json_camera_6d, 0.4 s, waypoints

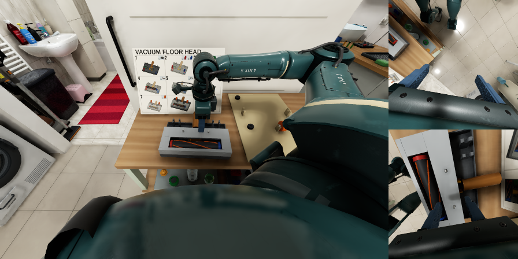R 26 -25 497, 0 66 75, 2 -75 66, 54. L -357 29 157, 0 66 75, -82 42 -37, 110. Base. Head -34 49. Camera 1299, 0 -66 -75
{"right": {"position": [0.026, -0.025, 0.497], "rotation": [-1.000, -0.018, 0.011, 0.021, -0.749, 0.662], "gripper": 0.054}, "left": {"position": [-0.357, 0.029, 0.157], "rotation": [0.566, 0.618, -0.546, -0.825, 0.424, -0.374], "gripper": 0.110}, "base": [0.000, 0.000, 0.000], "head": [-0.601, 0.847]}

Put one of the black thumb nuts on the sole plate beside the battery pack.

{"right": {"position": [0.186, -0.057, 0.527], "rotation": [-0.985, 0.132, -0.111, -0.172, -0.744, 0.645], "gripper": 0.046}, "left": {"position": [-0.356, 0.029, 0.157], "rotation": [0.566, 0.618, -0.546, -0.824, 0.424, -0.375], "gripper": 0.110}, "base": [0.000, 0.000, 0.000], "head": [-0.600, 0.847]}
